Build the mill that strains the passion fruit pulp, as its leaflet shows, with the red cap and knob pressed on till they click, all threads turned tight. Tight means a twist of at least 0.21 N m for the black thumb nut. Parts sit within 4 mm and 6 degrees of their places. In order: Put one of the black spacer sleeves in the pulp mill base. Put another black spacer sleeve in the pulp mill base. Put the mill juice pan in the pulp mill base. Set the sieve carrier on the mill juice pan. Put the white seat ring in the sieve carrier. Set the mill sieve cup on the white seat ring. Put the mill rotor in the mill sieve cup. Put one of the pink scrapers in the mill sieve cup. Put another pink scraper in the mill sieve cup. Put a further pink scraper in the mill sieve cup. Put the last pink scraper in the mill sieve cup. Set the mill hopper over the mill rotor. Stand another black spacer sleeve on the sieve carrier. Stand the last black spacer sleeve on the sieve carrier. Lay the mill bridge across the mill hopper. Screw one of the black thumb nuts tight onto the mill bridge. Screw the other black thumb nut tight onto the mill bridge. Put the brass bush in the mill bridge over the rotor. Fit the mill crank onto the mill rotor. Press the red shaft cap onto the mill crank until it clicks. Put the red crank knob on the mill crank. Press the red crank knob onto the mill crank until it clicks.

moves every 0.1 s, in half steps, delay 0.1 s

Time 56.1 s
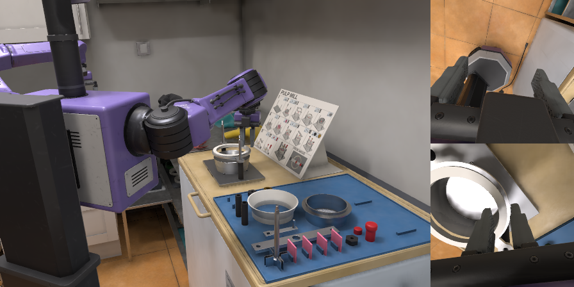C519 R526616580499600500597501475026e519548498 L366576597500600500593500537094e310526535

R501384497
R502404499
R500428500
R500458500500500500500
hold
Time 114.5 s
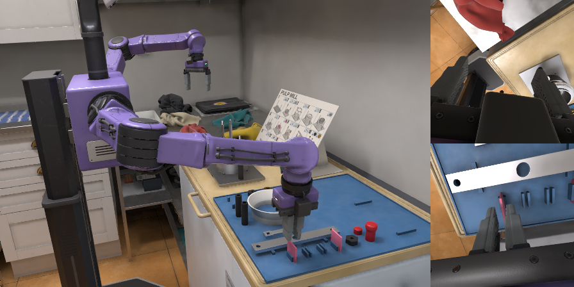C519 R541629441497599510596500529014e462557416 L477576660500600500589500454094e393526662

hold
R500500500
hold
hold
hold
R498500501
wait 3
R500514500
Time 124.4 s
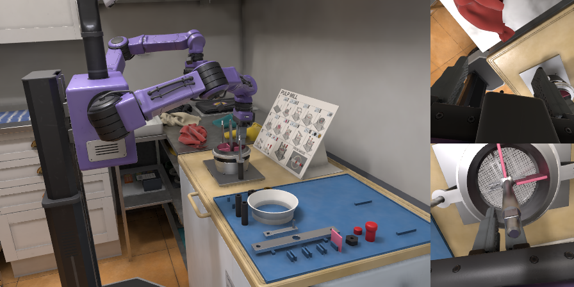C519 R520616581490599498477500597014e494542506 L476576660500600500589500454094e393526662

R548488369501542502500
R549494367499544503500
R549498365498544501500e501482392
R549502367498542501500
R549504367498542501500
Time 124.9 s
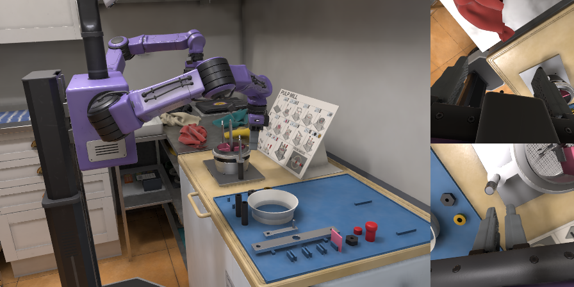C519 R530613555490599501506499600014e498537483 L476576660500600500589500454094e393526662

R549504367498542501500
R551504366498542501500
R549508367500542500500
R549510367500542500500
R549510367500544500500
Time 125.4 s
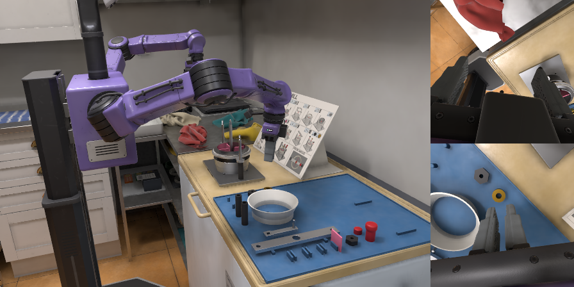C519 R540614528490599504536500593014e495537462 L476576660500600500589500454094e393526662

R549510367498544501500
R550512369498542501500
R550514369498542501500
R550516369498542501500
R550516369500542500500
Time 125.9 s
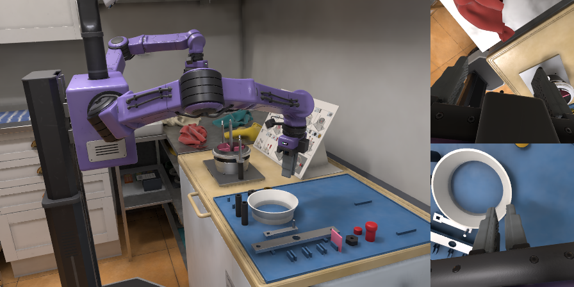C519 R551616500492599507563500578014e491540448 L476576660500600500589500454094e393526662

R549518367500542500500
R550520369500542500500
R550524369498542501500
R549528371497542499500
R548532376497540499500
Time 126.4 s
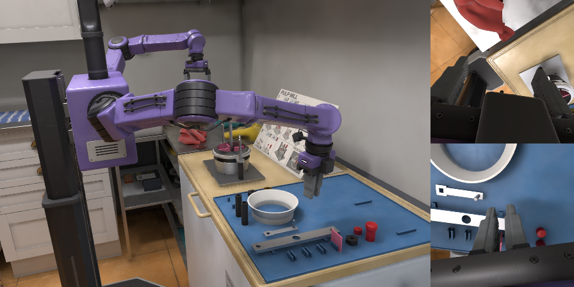C519 R562620472494599509584500555014e488545441 L476576660500600500589500454094e393526662

R543536386499538498500
R533540412499532498500
R524538441499524498500
R513526470
R506512487
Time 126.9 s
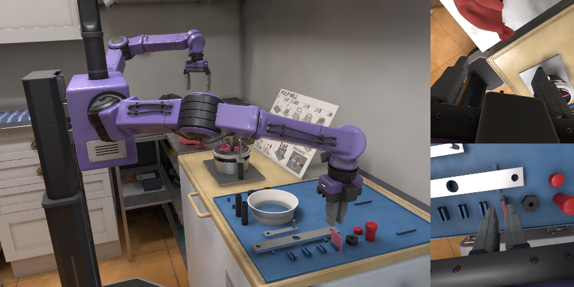C519 R570628451496599510595500532014e491552443 L477576660500600500589500454094e393526662

hold
hold
hold
R501516502500502500500
R501532502
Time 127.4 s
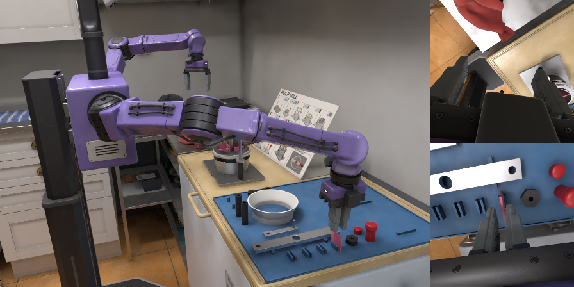C519 R571629449497599510596500529014e491554443 L476576660500600500589500454094e393526662

R501542502
R503540501498502501500
R502526499
hold
hold
